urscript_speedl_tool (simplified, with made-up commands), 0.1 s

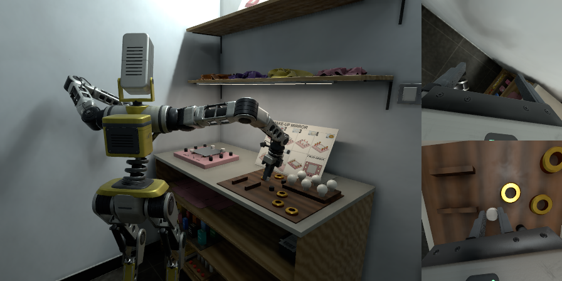R 272 445 1139, -22 96 20, 69 0 73, 26. L -566 325 1504, -30 94 16, 47 0 88, 110. Base. Camera 493, 0 22 97, 100 1 0

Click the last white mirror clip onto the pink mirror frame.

right: speedl(in_tool([0.236, 0.030, 0.026, 0.14, -0.03, -0.47]), a=5)
right: rq_move(254)
left: speedl(in_tool([0.000, 0.000, 0.000, 0.00, 0.00, 0.00]), a=5)
left: rq_move(0)
set_base([0.000, 0.000, 0.00])
